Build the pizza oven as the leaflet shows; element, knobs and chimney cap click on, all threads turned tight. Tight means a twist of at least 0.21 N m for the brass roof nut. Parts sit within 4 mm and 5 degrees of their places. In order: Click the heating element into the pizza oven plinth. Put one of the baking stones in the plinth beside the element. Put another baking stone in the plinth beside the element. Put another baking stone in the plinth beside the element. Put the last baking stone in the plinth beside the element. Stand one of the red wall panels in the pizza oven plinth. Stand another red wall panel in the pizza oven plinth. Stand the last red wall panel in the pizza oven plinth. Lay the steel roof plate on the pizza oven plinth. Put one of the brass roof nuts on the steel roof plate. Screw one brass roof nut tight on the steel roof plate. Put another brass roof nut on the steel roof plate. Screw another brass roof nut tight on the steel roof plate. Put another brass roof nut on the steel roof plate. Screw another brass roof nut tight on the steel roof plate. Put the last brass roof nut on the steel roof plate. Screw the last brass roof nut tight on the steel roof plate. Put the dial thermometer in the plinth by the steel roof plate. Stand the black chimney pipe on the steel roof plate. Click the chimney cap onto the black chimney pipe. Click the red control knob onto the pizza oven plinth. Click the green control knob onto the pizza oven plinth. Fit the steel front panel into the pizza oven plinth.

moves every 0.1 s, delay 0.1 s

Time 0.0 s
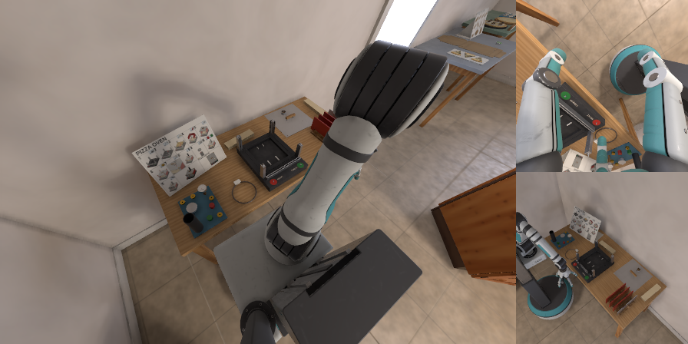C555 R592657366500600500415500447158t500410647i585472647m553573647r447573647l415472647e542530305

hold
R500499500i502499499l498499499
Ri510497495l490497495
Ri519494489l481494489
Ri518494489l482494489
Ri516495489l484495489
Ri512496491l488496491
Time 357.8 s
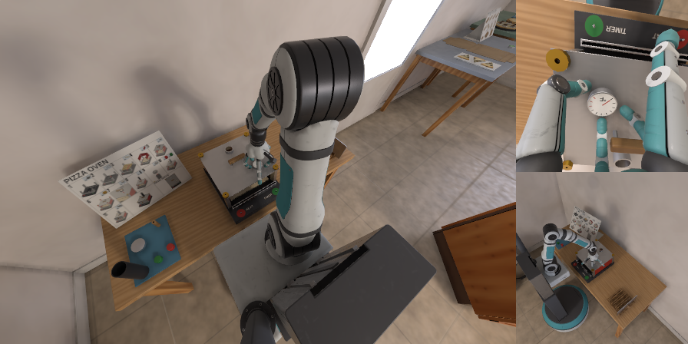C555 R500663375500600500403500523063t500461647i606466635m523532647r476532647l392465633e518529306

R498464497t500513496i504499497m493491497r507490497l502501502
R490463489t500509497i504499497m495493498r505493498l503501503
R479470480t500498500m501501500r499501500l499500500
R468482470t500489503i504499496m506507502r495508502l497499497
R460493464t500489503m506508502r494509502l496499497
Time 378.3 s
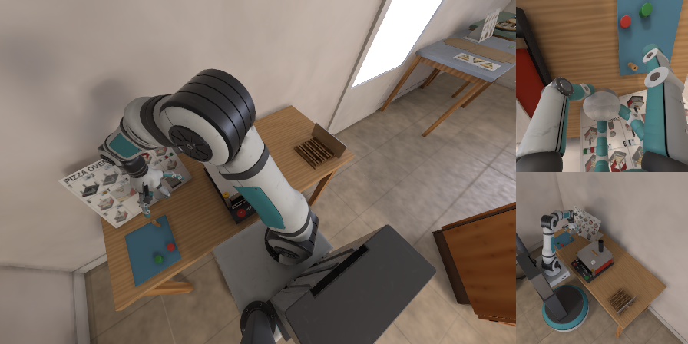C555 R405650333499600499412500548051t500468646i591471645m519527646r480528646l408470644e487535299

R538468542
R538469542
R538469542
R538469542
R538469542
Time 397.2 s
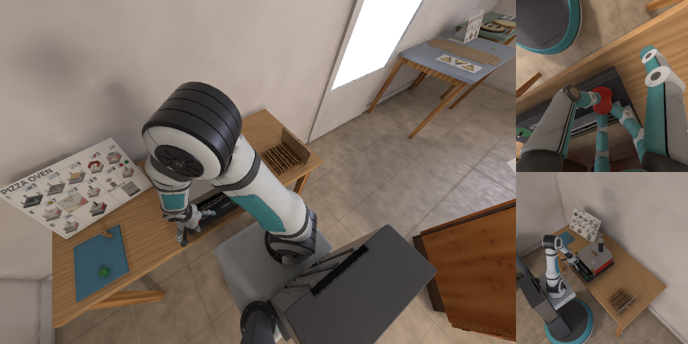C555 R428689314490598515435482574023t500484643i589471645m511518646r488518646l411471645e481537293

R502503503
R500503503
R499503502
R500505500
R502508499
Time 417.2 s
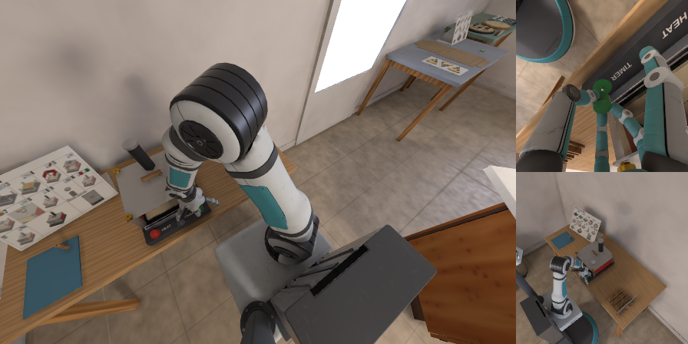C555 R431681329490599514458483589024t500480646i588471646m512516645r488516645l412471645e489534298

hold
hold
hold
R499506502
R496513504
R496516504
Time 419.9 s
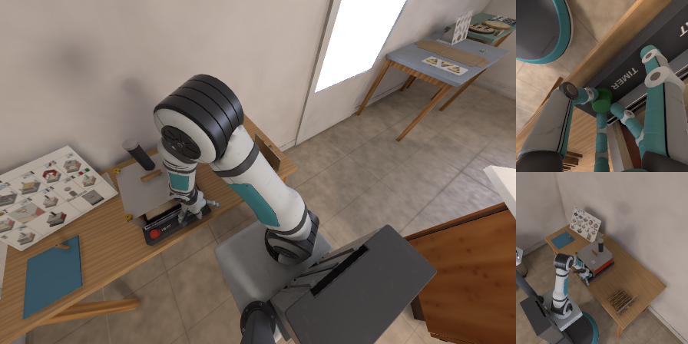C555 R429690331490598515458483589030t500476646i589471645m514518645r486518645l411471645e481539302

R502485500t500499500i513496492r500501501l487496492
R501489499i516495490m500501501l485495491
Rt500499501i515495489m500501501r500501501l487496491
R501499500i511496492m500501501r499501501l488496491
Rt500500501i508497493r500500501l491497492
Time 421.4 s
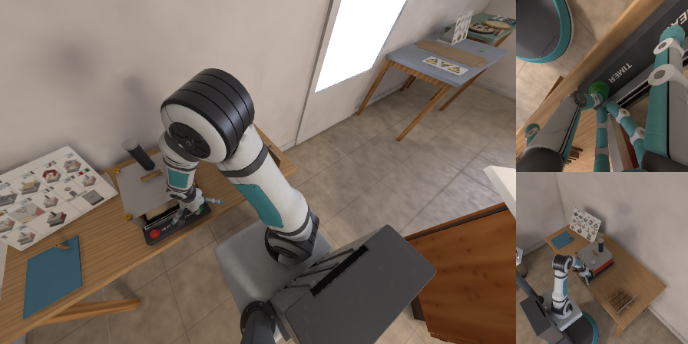C555 R429685331490598514458483589011t500488647i609464632m509512647r492511647l389464631e484537300

Rt500500499i503499498m498497499r502498499l497499497
Rm498498500
Rt500499500i504499497
R501500500r501500500
Ri501500499
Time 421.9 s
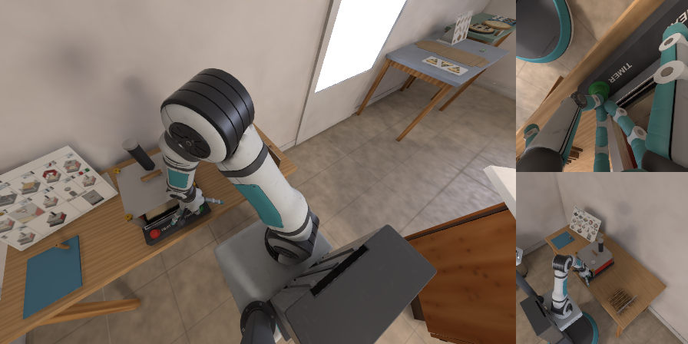C555 R429685331490598514458483589006t500490646i612464630m507509647r493508647l388464630e484537300

R501500501
R501500501i501500499
R501502500i503499497
R501506499
R501510499i503499497
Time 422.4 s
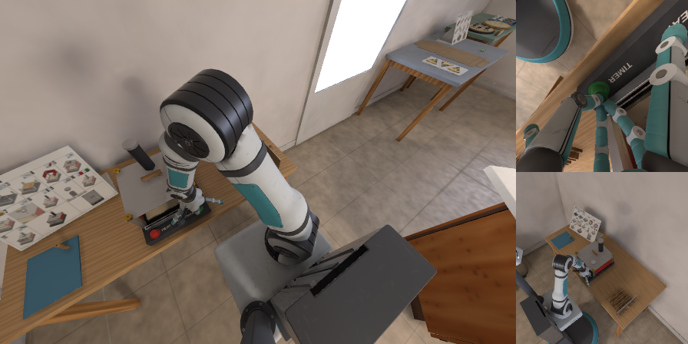C555 R429686331490598514458483589006t500490646i611464631m507509647r493508647l388464630e484537301

R501514500
R502517500t500497502
R502518500t500496503
hold
Rt500495503i501500499m498499499r501500500l499500499
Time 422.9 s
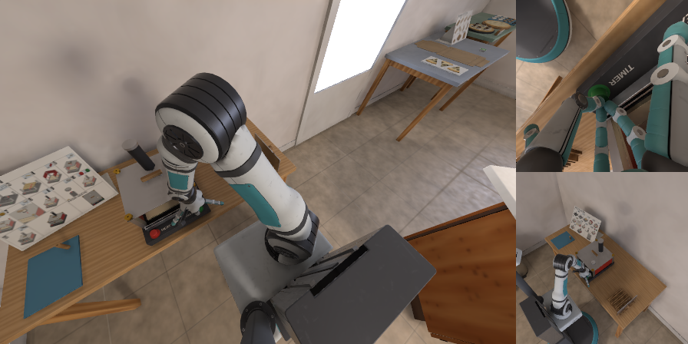C555 R428688332489598516458481589003t500494644i612464630m507508647r493508646l388464630e480539302

R502517501t500497502m497497498r502499499
R502511501t500495502m499499499r501501500
R502504500t500490503i502499498m502504500r498504501l498499498
R502497500t500487503m504507500r497507501l497499497
R502491500t500487503r496508501
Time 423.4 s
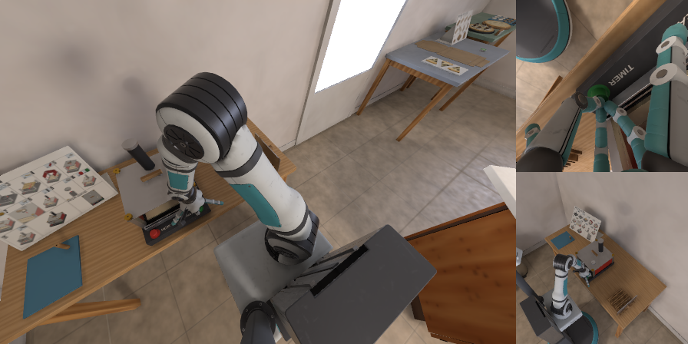C555 R428688331490598515458482589003t500493643i611464631m507508646r493508645l389464631e482538301

R503491500t500488503l499500499
Rt500496501l499500499
Rt500500501
Rt500502499l498499498
Rt500502499
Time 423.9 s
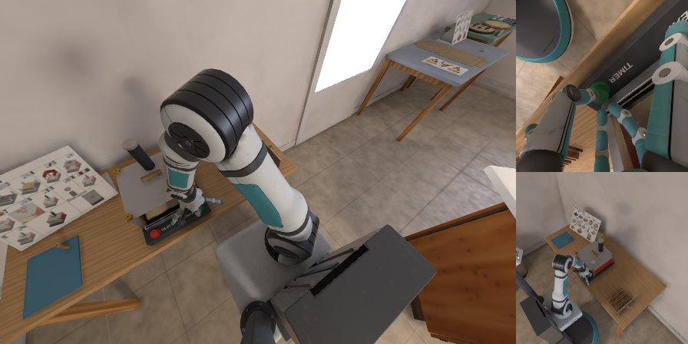C555 R429686331490598514458483589023t500479647i613463629m511515646r489516646l389464631e484537301

hold
R502497498
R505492494
R508486489
R512481484
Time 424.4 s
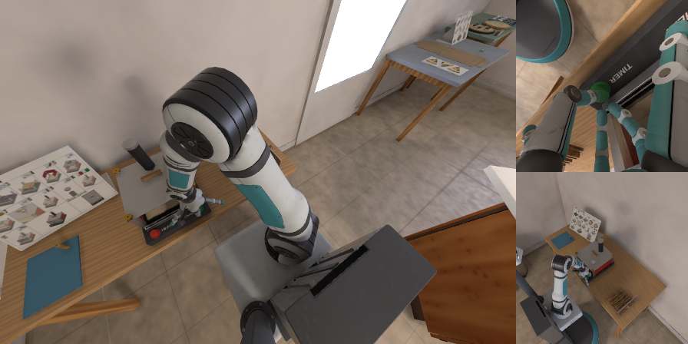C555 R430684329490598514458483589022t500481646i613463629m511515646r488516646l387463629e486536299

R512475486
R508471494500499500500
R510469507500497499500
R518471520499493499500
R526477530499488499500
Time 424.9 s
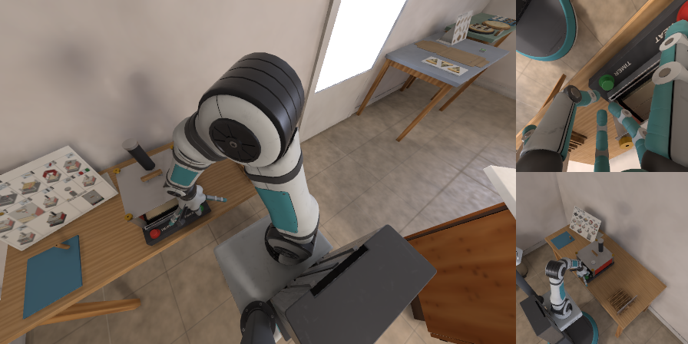C555 R436669328490598514455483587022t500481646i613463629m511515646r489516646l387463629e500530293

R532486538499484499500
R536491541499482498500
R536493542499480498500
R536493542499478498500
R537493543499476497500
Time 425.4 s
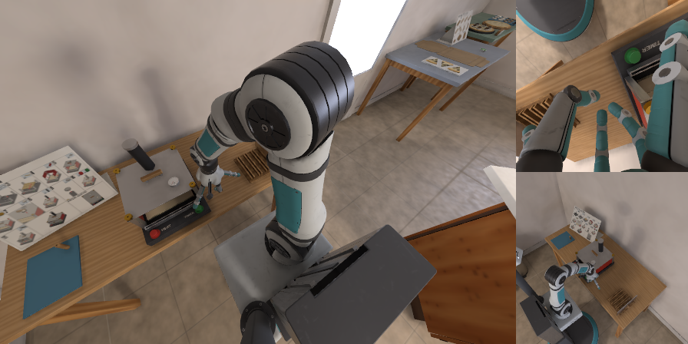C555 R453663348488599508429486569022t500481646i613463629m511515646r489516646l387463629e511527294

R538492545499474497500
R539492546500472497500
R540492547500471496500
R541492548500470496500
R541492548501470496500
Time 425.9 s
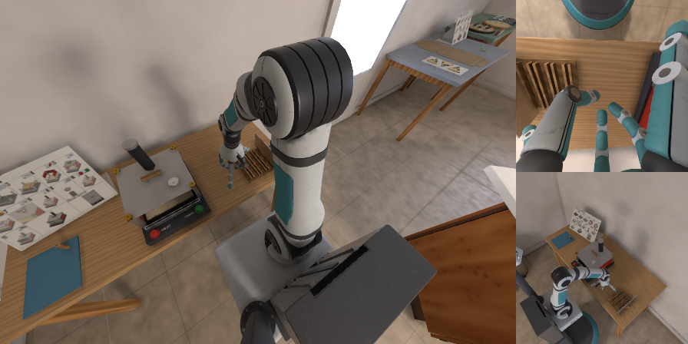C555 R473659372491600500404491527022t500481646i613463629m511515646r489516646l387463629e513528302

R541492548501471496500
R540492547501472496500
R540493547502473497500
R541492547502474497500
R540492546502477497500
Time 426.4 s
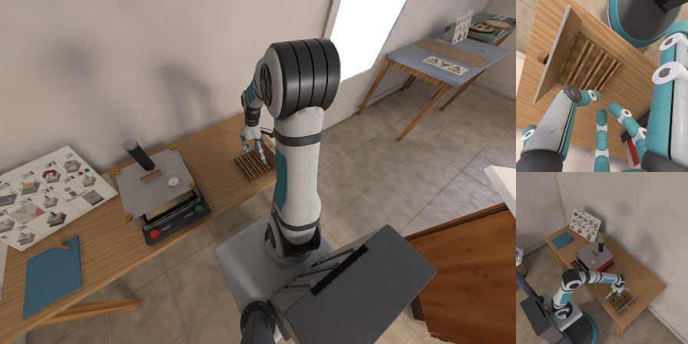C555 R495655397496600498403496475022t500481646i613463629m511515646r489516646l387463629e516532315

R538495544502480497500
R532506537502484498500
R526517529501488499500
R516522518501493499500
R508521508501497499500
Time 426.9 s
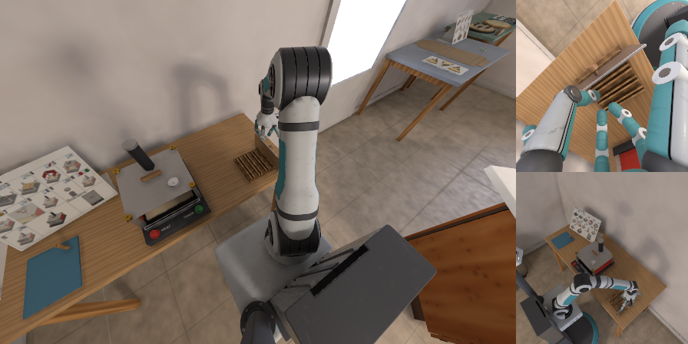C555 R512658417499600499415499447022t500481646i613463629m511515646r489516646l387463629e519540330

R502513501
R500505499
hold
hold
hold
hold
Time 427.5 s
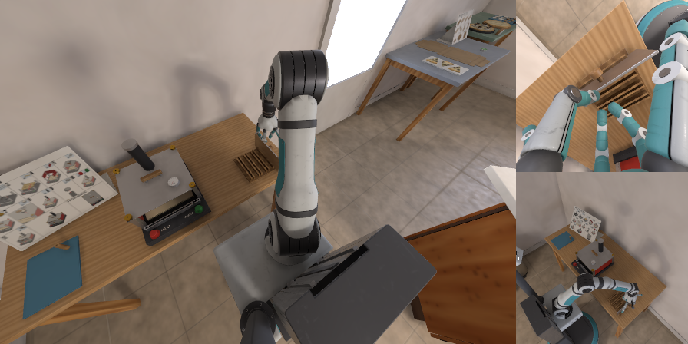C555 R513663418500600500416500446022t500481646i613463629m511515646r489516646l387463629e520543334

hold
R499500498
hold
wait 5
R502506499
R504515499
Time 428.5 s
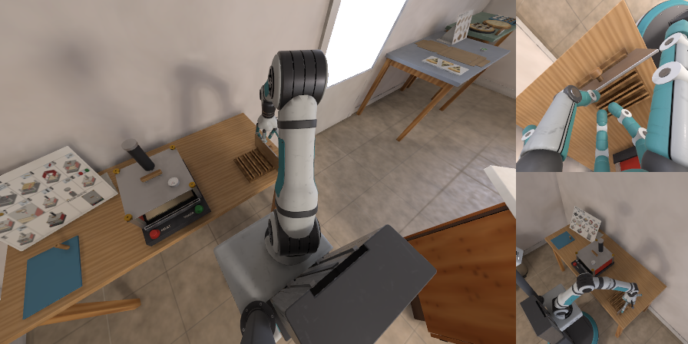C555 R513663418500600500416500446022t500481646i613463629m511515646r489516646l387463629e520542334

R504525499
R503530499t500501500m499499500r501499500
R501526499t500504500m497496500r503496500
R500517499
R500507499t500504500m497496500r503496500
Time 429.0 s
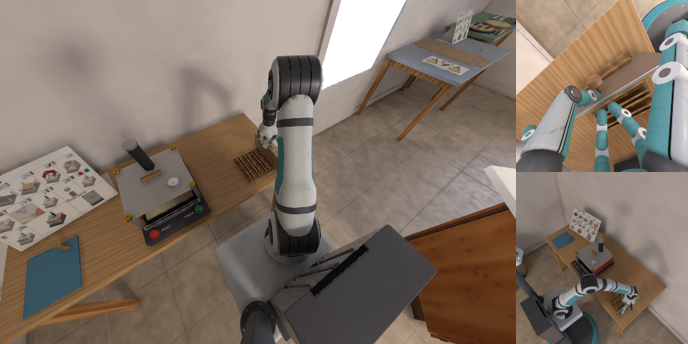C555 R514676417500600499416500446020t500482646i613463629m510514647r489515647l387463629e520547340

Rt500504500m497496500r503496500
R501499499t500504500m497496500r503496500
Rt500504500m497496500r503496500
Rt500504500m497495499r503495499
Rt500499500m497497500r504495500
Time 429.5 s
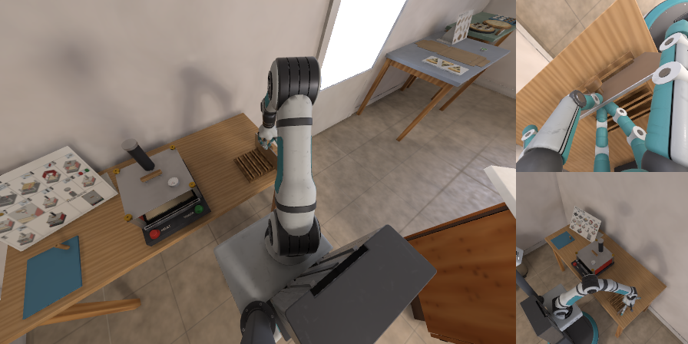C555 R514678418500600500416500446007t500488646i613463629m507509647r493509647l387463629e520548341

Rt500501500m498498499r504496501
R500499499t500514491i498501501m491489491r509489491l502501502
Rt500527481i496501504m484479481r515480480l504502504
Rt500534471i493502506m480474473r520474471l507503506
Rt500532472i493502506r519475473l507502506
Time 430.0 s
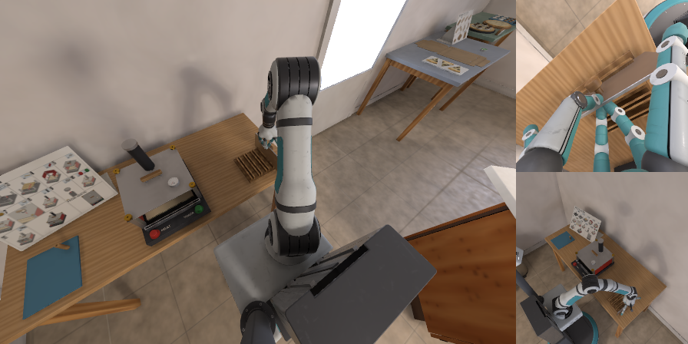C555 R514678417500600500416500446003t500490646i610464632m506506647r494507648l388464630e520548341

R501497499t500532473i493502505l506502505
Ri494502505r519475474l506502505
R500497499r519475475l506502505
R500492499i495502503
R500484499i497501502m481474474
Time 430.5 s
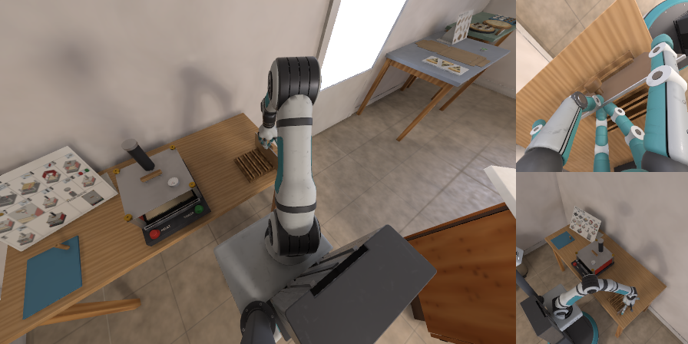C555 R514678417500600500416500446001t500491645i601467639m505506646r494506647l398467638e520548341

R500471499
R499461496i497501502r519476475
R493460486501503500500
R485466474500506500500i498501501
R476477461500510500500
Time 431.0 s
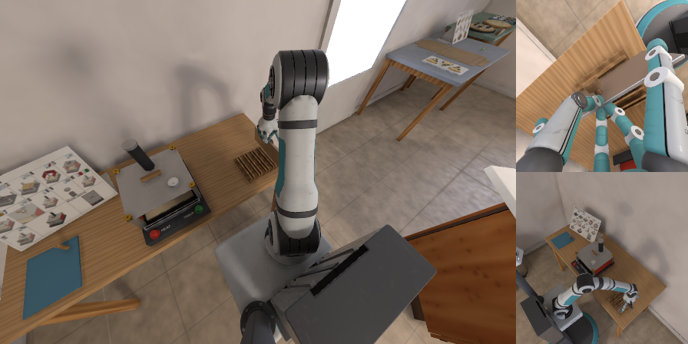C555 R513663415500600500415500447001t500491645i596469642m505506646r494507647l400468640e520541332

R470488453500513500500
R466493449500515500500i498501501r519476476
R464493450499517500500
R463493451499519501500
R462493451499520501500i498501501
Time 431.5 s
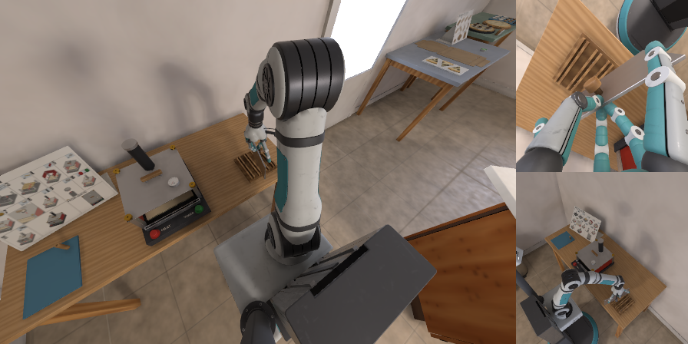C555 R496656392501600501405501470001t500491645i594470643m505506646r494507647l400468640e516531313

R461493452499520501500
R459493453500521500500
R458493455500522500500i498500501m481474473
R457493456499523501500
R456493458499523501500
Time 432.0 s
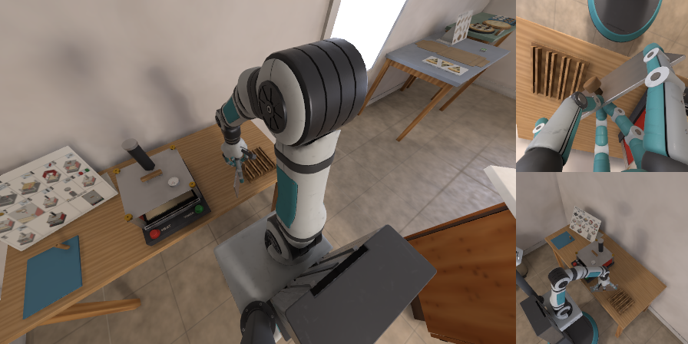C555 R475653366501600501400501508001t500491645i592470644m505506646r494507647l400468640e515527297

R454493459499522501500
R453493460499522501500
R452493462499522501500
R451493463500521501500
R450493464500520501500t499531473m481473473r519477477
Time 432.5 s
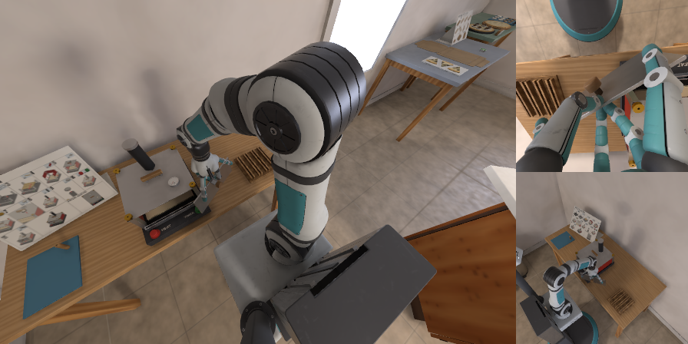C555 R450650345501600500412500548001t500491645i591470645m505506646r494507647l400468640e512527292

R449493466499519501500
R448493468499518501500
R447493469499517501500
R449495471499515501500
R456506476500511501500
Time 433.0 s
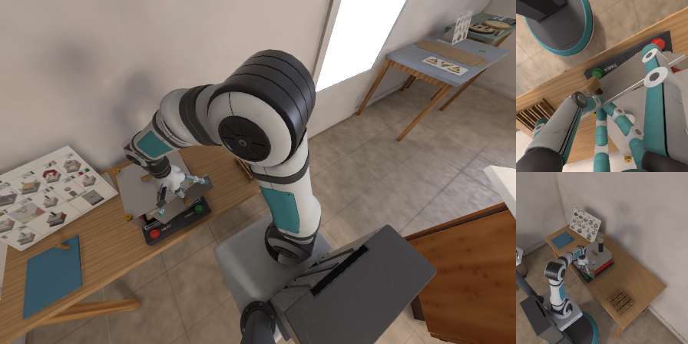C555 R422647327500600501434500575001t500491645i591470645m505506646r494507647l400468640e501529293

R465518482500508501500
R479522490499505501500
R491520497
R498512500m480473472
hold
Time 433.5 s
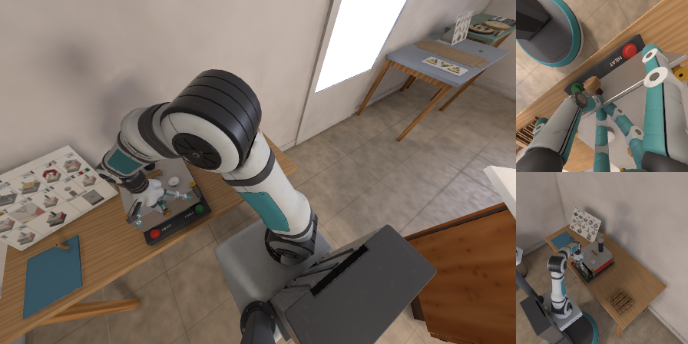C555 R406655319500600500445500583001t500491645i591470645m505507646r494507647l400468640e487535294

R501499499
hold
Rt499531473r518478478
hold
R502498500
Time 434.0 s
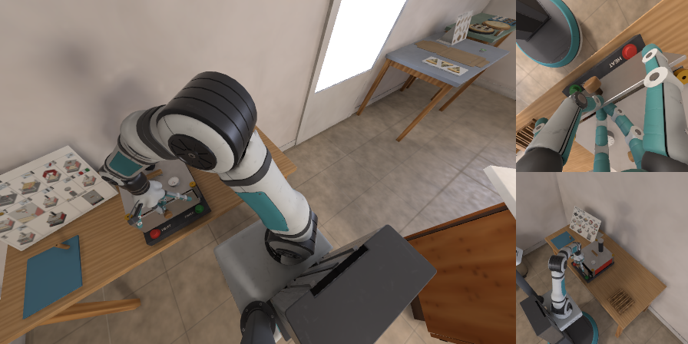C555 R406657318500600500445500583001t500491645i591470645m505507646r494507647l400468640e486535294

hold
hold
hold
hold
hold
